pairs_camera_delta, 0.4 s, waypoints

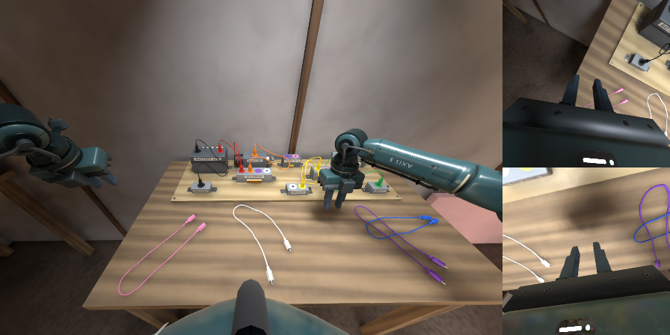R 258 117 533, 1 87 49, 100 -4 5, 26. L -382 38 438, -11 46 88, 97 -16 20, 26. Base. Head 0 38. Camera 510, 0 -79 -62

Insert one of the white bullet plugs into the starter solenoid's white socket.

R: position x=-118 y=+36 z=-32 rotation rx=-23.6 ry=-4.5 rz=-7.9 | L: position x=+0 y=+0 z=+0 | base forward=+0 left=+0 turn_left=+0.0
